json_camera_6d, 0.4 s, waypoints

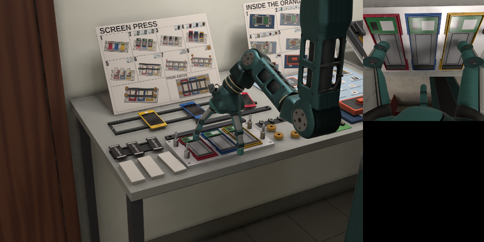R 127 48 1405, -1 89 45, 100 4 -7, 148, tips 0 -85 152, 73 42 153, -72 42 152. Base. Camera 1596, 1 -89 -46
{"arm": {"position": [0.127, 0.048, 1.405], "rotation": [0.082, -0.453, 0.888, 0.997, 0.043, -0.071], "gripper": 0.148, "thumb": [0.000, -0.085, 0.152], "index": [0.073, 0.042, 0.153], "middle": [-0.072, 0.042, 0.152]}, "base": [0.000, 0.000, 0.000]}

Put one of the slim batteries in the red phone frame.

{"arm": {"position": [0.112, 0.014, 1.388], "rotation": [0.005, -0.456, 0.890, 1.000, 0.008, -0.002], "gripper": 0.122, "thumb": [0.000, -0.069, 0.153], "index": [0.060, 0.035, 0.153], "middle": [-0.057, 0.033, 0.152]}, "base": [0.000, 0.000, 0.000]}
